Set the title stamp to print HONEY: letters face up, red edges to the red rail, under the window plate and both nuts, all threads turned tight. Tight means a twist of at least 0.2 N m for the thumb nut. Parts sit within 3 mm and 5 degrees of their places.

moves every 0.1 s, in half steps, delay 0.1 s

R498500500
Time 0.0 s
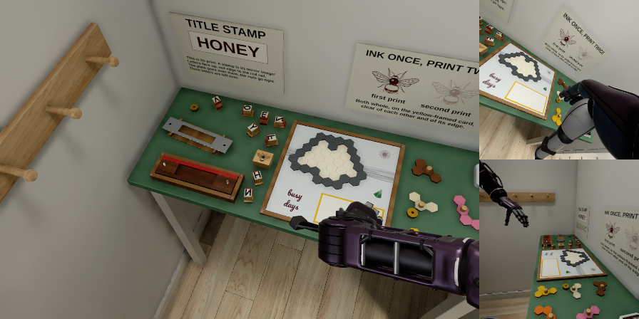C556 R534683329500600500561500579080t513490603i518589604m503590605r489590602l476588586e568607273

Rm500499500
Ri498500500m500484499r500491501l500498501
Ri496500500m500463488r500464495l502480506
Ri496500500m501452468r502446473l505455497
Ri497500500m502463463r502455456l506448474
Rm502483472l504465460
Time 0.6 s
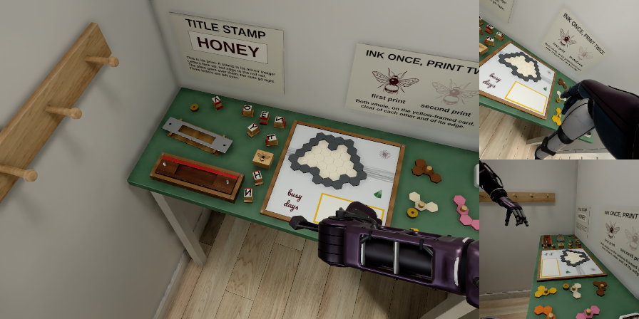C556 R534683329500600500561500579065t513490603i514589604m504546586r490544589l479556590e568607273

hold
Rm500498494l500499486
Rt500501500i500499500m500499496r500501495l500501495
R511504495500502500500t500511501i500489501e514506500
R531514486500506500500t500512501i500487501e536518500
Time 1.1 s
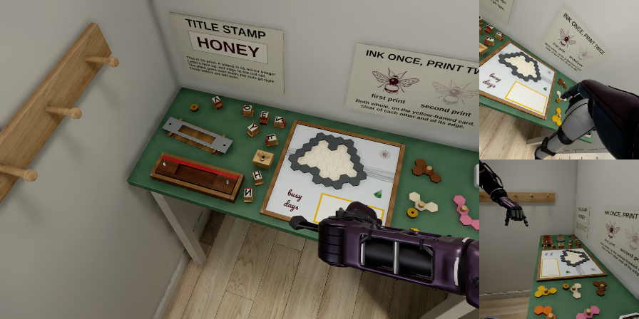C556 R534683329500600500561500579059t513490603i513588604m505536564r491534557l482532551e568607273

R565528474500514500500t500515501i500485501r500500499e551514488
R597542464500520500500i500497500e559510475
R618550456500524500500t500513500i500487500m500500498r500500499l501500499e568512466
R627554451500526500500t500505500i500496500m500500499r500499500l501500500e576520463
R629554451500526498500t501514499i501485499m500500499r500500499l500500499e580526458
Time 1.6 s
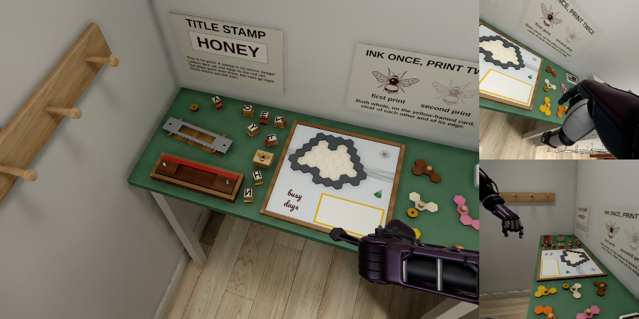C556 R554692321499600500572500570030t513509605i513570605m505536562r491534555l482533550e580610269

R631556450500528498500t502529493i503473493m500500498r500500498l500500498e577532455
R631558450500528498500t500498500i500502500m500500501r500500501l500500501e582544448
R629556451500528500500i498511501r500500501l500500501e582550444
R627554453500526498500
R621552454500526498500
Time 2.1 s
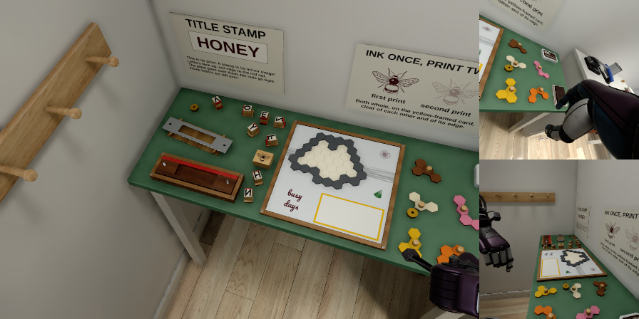C556 R587705309499600500586500552023t513515604i513565605m505536562r491534555l482533550e600619257

R602546462500522498500i500502500
R573532471500516498500e541544455
R541516485500508498500t500499500e527534469
R515506494
R502500500
